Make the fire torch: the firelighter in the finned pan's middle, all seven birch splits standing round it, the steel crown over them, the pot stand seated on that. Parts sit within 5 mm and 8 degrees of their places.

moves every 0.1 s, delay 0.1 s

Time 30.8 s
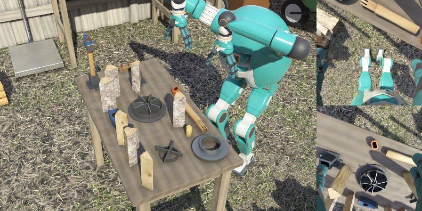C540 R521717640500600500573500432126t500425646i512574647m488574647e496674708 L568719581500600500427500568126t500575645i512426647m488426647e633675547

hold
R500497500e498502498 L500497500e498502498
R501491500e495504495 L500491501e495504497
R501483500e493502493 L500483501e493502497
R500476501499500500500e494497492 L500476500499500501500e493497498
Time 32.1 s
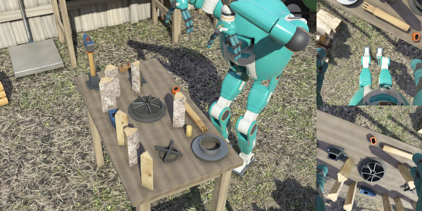C540 R521694640499600499573501432126t500425646i512574647m488574647e493666703 L569696582499600499427500568126t500575645i512426647m488426647e630665548

R499492498e501495498 L499492499501500499500e501492504
R499500499501500499500e499504495 L499501499e499502501
L499503499
hold
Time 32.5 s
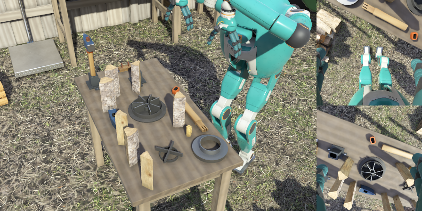C540 R521692640500600500573500432126t500425646i512574647m488574647e493664702 L568693581500600500427499568126t500575645i512426647m488426647e630662549

hold
L501497501
B501499499
R500500500 B506496493
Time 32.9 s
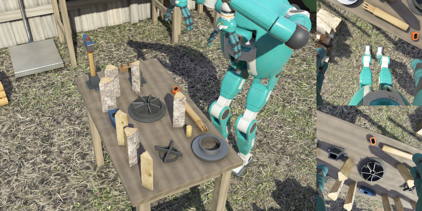C540 R521692640500600500573500432126t500425646i512574647m488574647e493665701 L568693581500600500427500568126t500575645i512426647m488426647e630663549

B515490482
B524482469
B533474458
B539469450
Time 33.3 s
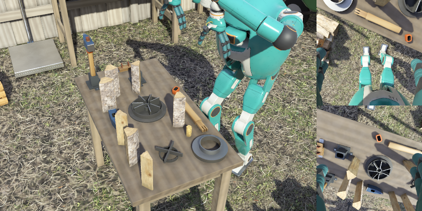C540 R510692645499600500568500427126t500425646i512574647m488574647e487665707 L554693583499600500432499573126t500575645i512426647m488426647e616663547

B543466444
B545464441
B546464441
B543466444
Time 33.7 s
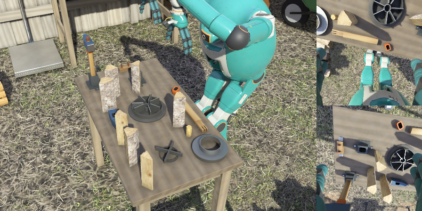C540 R483692663500600500555500416126t500425646i512574647m488574647e472665726 L515693594500600500445500584126t500575645i512426647m488426647e573663548

B539470449
B532475458
B525481468
B516488479
